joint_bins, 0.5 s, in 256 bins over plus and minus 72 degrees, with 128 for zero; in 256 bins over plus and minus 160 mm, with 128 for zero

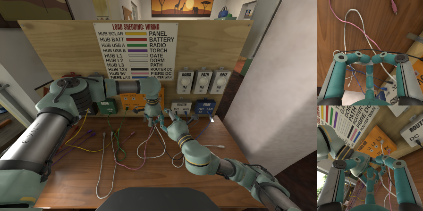R joints 40 30 -61 140 5 -85 -106, 510 -41 264, 93 37 0, 6 -15 -99, 32, tips 0 -24 147, 21 12 147, -21 12 147. L joints 100 13 -103 81 130 -97 -37, 548 31 162, 2 1 -100, 67 74 2, 9, tips 0 13 132, 10 -3 131, -12 -8 133. Torso joints 358. Base. Head 0 36. Camera 114 -1 608, 81 0 -59, 0 -100 0

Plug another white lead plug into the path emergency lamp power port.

128 99 117 114 120 117 125 56 128 128 128 128 128 128 128 128 128 137 149 129 139 135 119 124 0 128 129 129 130 127 129 126 127 129 128 128 128 128 128 128
